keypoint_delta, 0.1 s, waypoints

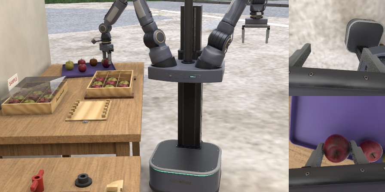R -260 511 2339, 0 100 0, -57 0 82, 54. L 585 326 1922, 0 100 0, -97 0 26, 110. Base. Camera 578, -1 31 95, 100 3 0

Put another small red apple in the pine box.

R527473437497500505504500495 L502500500499500500499500500 B500500500
